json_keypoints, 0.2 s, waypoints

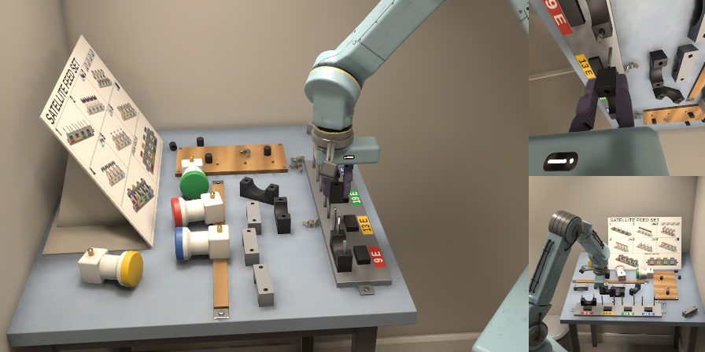R 501 86 114, 0 0 -100, 75 66 0, 23. Base. Camera -3 929 692, 53 -69 -49, -80 -61 -1
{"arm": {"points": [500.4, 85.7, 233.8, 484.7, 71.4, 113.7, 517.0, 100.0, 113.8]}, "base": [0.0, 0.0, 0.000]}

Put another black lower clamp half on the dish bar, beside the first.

{"arm": {"points": [500.3, 85.7, 220.8, 488.2, 74.6, 100.8, 513.1, 96.7, 100.9]}, "base": [0.0, 0.1, 0.000]}
